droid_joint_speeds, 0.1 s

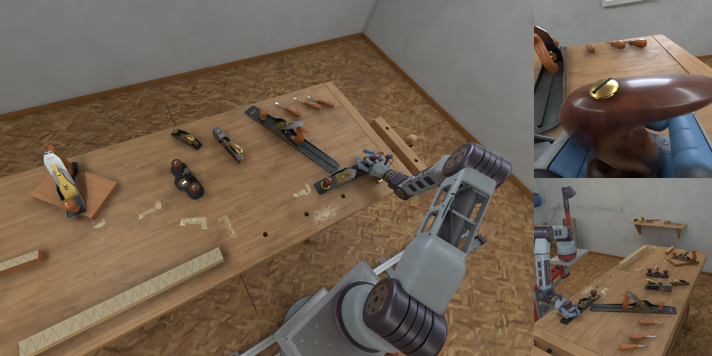R joints 72 70 94 -70 -66 111, 593 -559 42, 94 -13 -31, -17 -98 -10, 0, tips 18 28 97, 18 19 147, -18 -12 115, -18 -15 147. Torso joints 555. Base. Camera 431 279 948, 32 -37 -87, -61 -78 11

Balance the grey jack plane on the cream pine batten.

[0.02, -0.06, 0.00, -0.09, -0.09, 0.15, 1.00, 0.000, 0.012, 0.012, 0.000, 0.000, 0.000, 0.000, 0.011, 0.008, 0.000, 0.000, 0.000, 0.000, 0.000, 0.000, 0.00]
